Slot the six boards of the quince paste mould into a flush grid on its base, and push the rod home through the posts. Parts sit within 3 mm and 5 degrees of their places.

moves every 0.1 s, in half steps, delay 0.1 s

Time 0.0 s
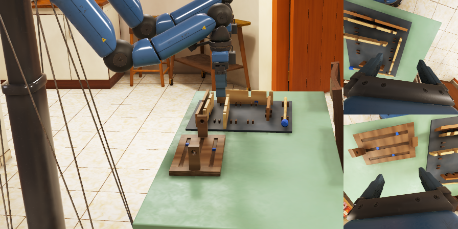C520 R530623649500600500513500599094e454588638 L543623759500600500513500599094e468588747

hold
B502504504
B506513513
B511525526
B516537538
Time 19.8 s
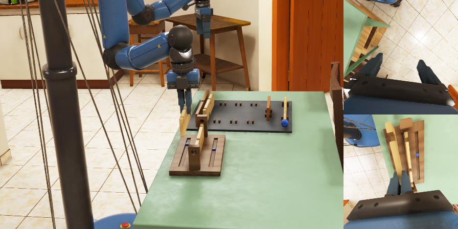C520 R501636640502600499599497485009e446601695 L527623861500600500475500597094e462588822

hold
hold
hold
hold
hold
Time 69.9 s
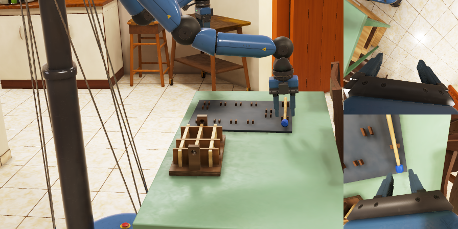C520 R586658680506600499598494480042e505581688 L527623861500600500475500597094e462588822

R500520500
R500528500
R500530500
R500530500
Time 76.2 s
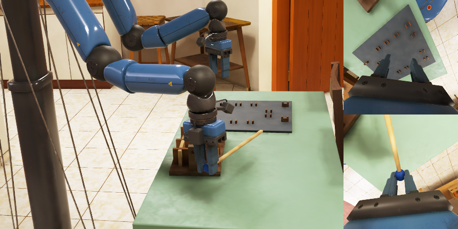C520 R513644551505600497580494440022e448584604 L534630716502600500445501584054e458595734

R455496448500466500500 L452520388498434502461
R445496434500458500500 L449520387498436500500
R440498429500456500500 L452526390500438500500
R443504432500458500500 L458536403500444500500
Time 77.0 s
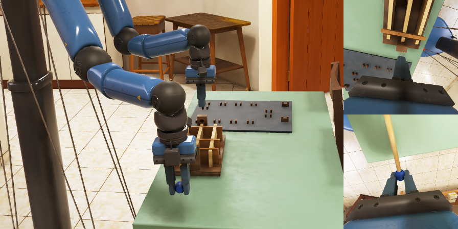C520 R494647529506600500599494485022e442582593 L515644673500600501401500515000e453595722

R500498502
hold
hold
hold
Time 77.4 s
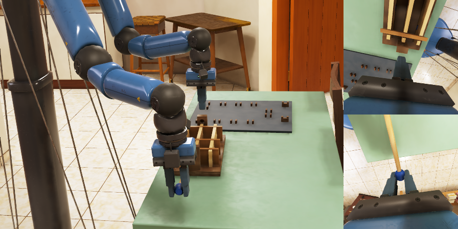C520 R494647530506600499599494485022e442582593 L516645674500600501401500514000e453595723

R500500500
R500500500
hold
hold
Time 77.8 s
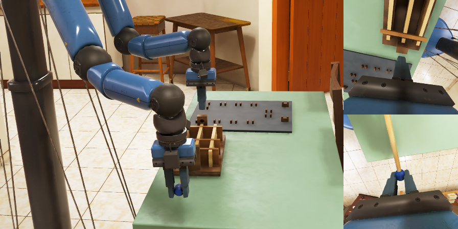C520 R494647529506600499599494485022e442582592 L515645673500600501401500514000e453595722

L500500500
hold
R500506502 L500508500
R501518504 L501522504498500500500
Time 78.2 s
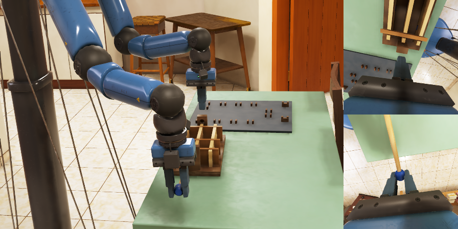C520 R494647529506600499599494485022e442581592 L516646673500600501401500514000e453595723

R501528504 L501532506
R500528502 L499536504
R500526502500498498500 L498534500
R500524500 L498532498
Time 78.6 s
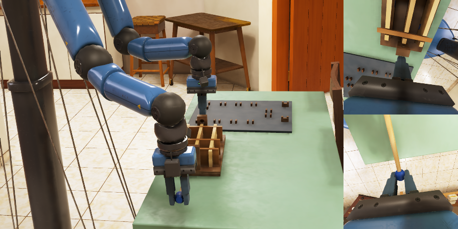C520 R494653530506600499599494485022e442581592 L516653674500600500401500514000e453596723

R498518500 L500522500
L500510500
hold
R500500500
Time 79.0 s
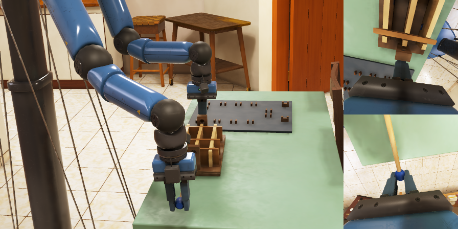C520 R494656530506600499599494486022e442581592 L516657674500600500401500514000e453595723

hold
hold
R501498506
R504498514500502500500
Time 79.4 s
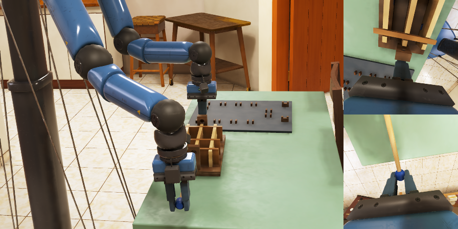C520 R494657530506600499599494486022e442581592 L516657674500600500401500514000e452595723

R503500518
R503500520
R503500522
R503498522
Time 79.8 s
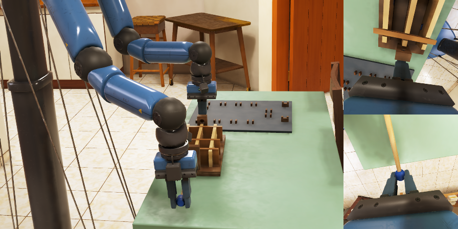C520 R495657534506600499599494485022e442583595 L516657674500600500401500514000e452596723

R502500522
R502502528
R503502534504500501500
R504502536
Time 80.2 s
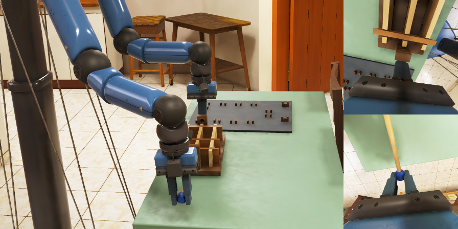C520 R496656537506600498599493485022e440585598 L516657674500600500401500514000e452596723

hold
R503502518
hold
hold
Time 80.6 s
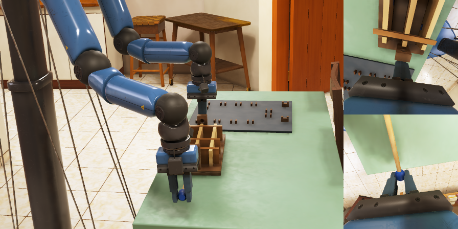C520 R496656539506600498599494485022e440586600 L516657675500600500401500514000e452596723

R499502504
R495502497504500499511
R495500495
L499498496
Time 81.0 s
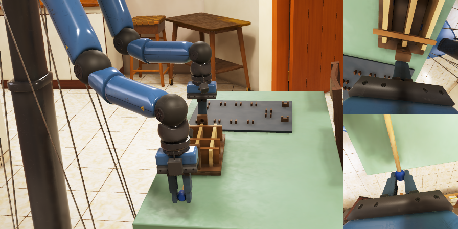C520 R496657539506600499599494485022e440586599 L516657675500600500401500514000e452596724

hold
R499500494
R495500485501498504500
R494498473501498508500
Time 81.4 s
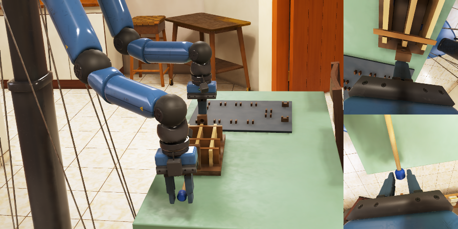C520 R495656538506600500599494485033e440586598 L516657675500600500401500514000e452596723

R493500469501500508500
R495500470501500506500
hold
R499498494
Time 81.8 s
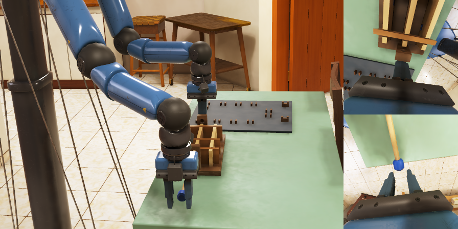C520 R494656532501600501599500486033e444580592 L516657675500600500401500514000e452596723

hold
R498500500498500500466
R500500500
R500500500
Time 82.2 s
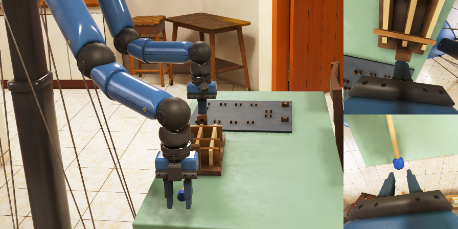C520 R494656532500600500599500486033e444580592 L516657675500600500401500514000e452596723

hold
hold
hold
hold
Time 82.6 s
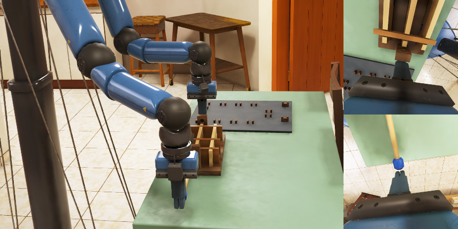C520 R494656532500600500599500486000e444580592 L516657675500600500401500514000e452596723

hold
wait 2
R501502508
R503502520
R505500534502500502500
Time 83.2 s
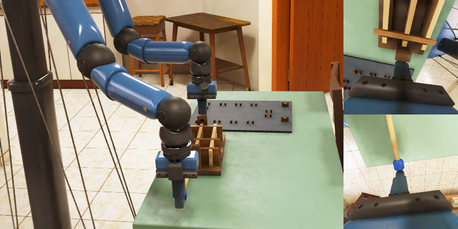C520 R494656533500600500599500486000e444580593 L516657675500600500401500514000e452596723

R509496541
R510502563
R512502577
R512500585 L499500494498500500500
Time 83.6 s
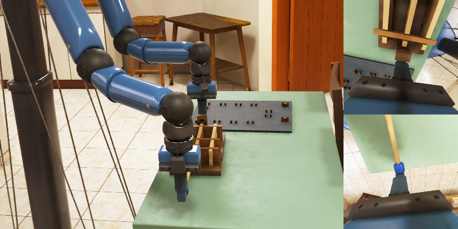C520 R496656541500600499599500485000e442585599 L516657675500600501401500514000e452596724

R512500585
R511502583
R511504583
R511504583
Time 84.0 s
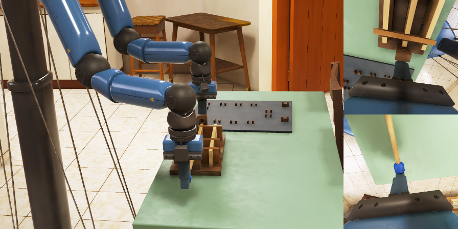C520 R498655557500600499599500485000e439591609 L516657675500600500401500514000e452596723

R512502585
R512500585
R511500583
R511500581
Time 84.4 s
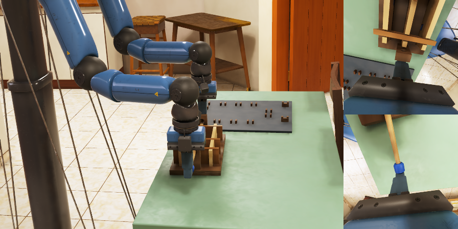C520 R501656572499600499599500485000e435594617 L516657675500600501401500514000e452596724

R511500579
R509500567
R506500552
R505498532
